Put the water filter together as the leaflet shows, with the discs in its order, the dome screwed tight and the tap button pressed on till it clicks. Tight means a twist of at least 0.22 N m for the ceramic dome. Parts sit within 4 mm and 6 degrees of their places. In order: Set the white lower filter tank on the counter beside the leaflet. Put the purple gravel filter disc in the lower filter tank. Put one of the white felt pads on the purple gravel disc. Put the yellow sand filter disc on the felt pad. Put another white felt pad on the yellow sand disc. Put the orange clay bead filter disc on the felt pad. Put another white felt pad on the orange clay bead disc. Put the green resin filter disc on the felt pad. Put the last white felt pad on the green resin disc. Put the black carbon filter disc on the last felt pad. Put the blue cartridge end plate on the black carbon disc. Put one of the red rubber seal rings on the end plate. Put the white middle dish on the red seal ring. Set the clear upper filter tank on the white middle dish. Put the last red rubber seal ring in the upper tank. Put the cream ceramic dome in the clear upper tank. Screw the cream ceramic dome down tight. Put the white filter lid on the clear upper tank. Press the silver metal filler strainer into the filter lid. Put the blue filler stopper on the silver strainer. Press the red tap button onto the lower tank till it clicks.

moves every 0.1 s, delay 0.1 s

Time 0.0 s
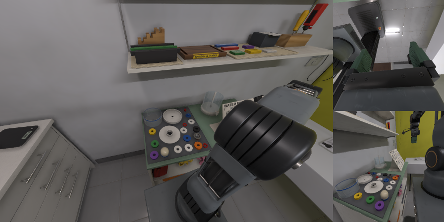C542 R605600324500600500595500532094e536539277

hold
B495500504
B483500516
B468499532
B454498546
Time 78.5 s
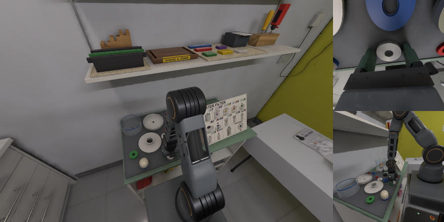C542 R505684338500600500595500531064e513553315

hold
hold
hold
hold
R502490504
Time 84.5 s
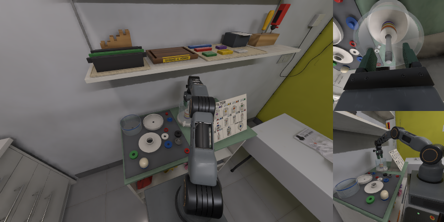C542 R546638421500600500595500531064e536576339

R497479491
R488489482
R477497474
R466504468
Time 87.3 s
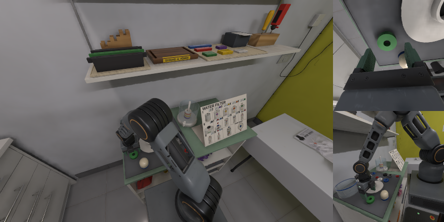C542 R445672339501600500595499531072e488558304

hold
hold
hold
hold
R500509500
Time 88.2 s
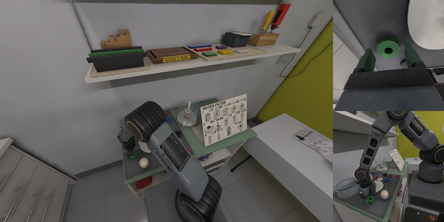C542 R445680338500600499595500531072e484563307

hold
hold
R500500500
hold
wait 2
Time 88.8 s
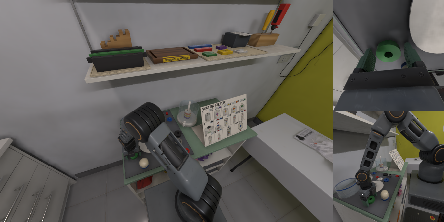C542 R444682338500600499595500531072e483564308

R500500500500500500472
hold
hold
hold
hold
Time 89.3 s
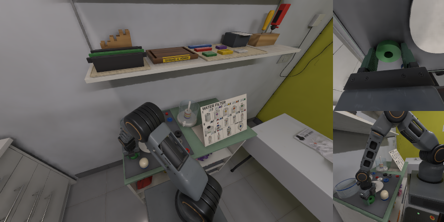C542 R444682338500600499595500531055e483564308

hold
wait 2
R503488501
R507475504
R518467509
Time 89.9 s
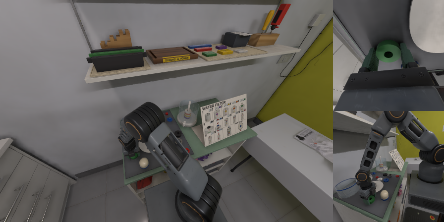C542 R445681338500600499595500531054e484563307

R530467514
R538468519
R542470522
R543472524
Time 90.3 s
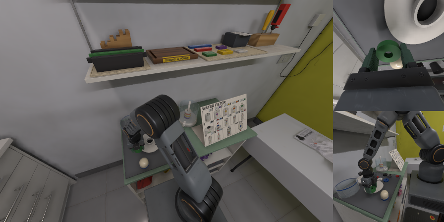C542 R456667344500600499595501531054e495554305

R544474526
R544476527
R543478529
R543479530
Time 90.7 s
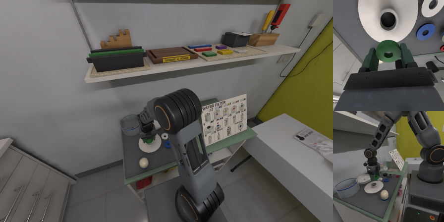C542 R474656354499600499595501531054e507548303

R543479531
R543480532
R543480533
R542481534
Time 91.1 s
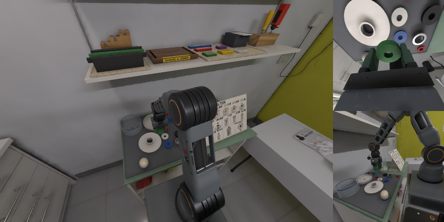C542 R491648366499600499595501531054e516546304

R541482534
R541483535
R541483536
R540483537
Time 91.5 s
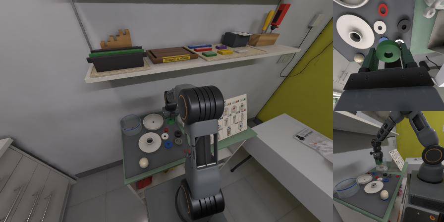C542 R509640380500600499595501531054e522548309

R539484537
R538485538
R538486539
R537487541
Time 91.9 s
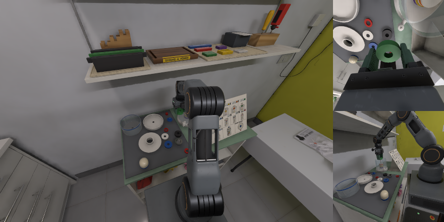C542 R525633395500600499595501531054e527553317

R536489541
R533492541
R529495539
R520501530
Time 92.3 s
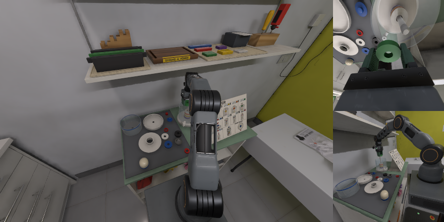C542 R540628412500600499595501531054e533564330

R511506519
R503505509
R500502503
hold
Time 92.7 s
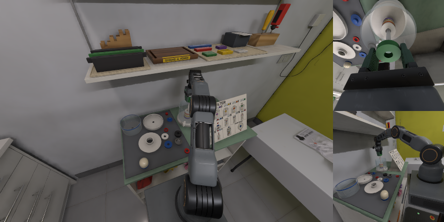C542 R546629421500600499595500531054e536575338

hold
hold
R500504500
R500508500
R500512499
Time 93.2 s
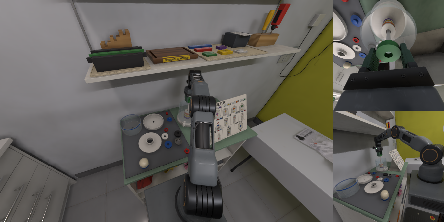C542 R546630421500600500595500531054e536575338

R500515499
R500524500
R500531500
R500532500
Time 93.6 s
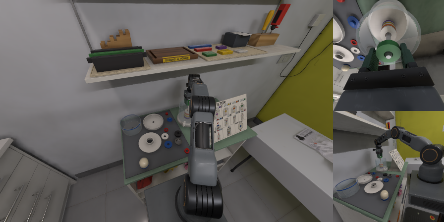C542 R546638421500600499595500531054e536576338

R500525500
R500515500
hold
hold
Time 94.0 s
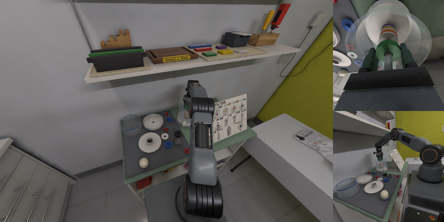C542 R546647421500600499595500531054e537579340

hold
R500500500500500500514
R500499500500500500511
hold
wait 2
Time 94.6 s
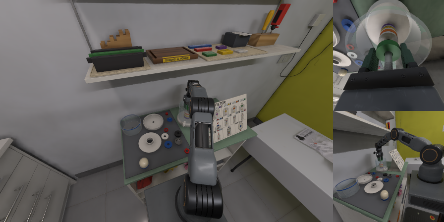C542 R546647421500600499595500531059e537579340

hold
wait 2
R500487500500500500508
R500472500
R500463500
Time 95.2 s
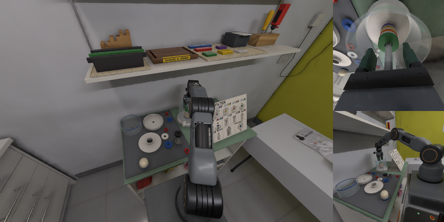C542 R546646421500600499595500531065e537578339

R499465499
R498471494
R494479486500502500500
R484490475500506500500
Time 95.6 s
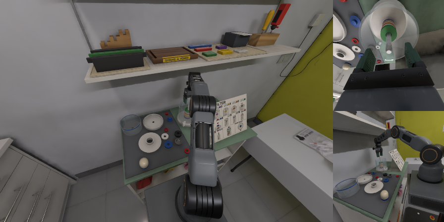C542 R546631420500600500595500531073e536574337

R473499467500510500500
R465509463499514500500
R462517463499516500500
R462523466500518500500
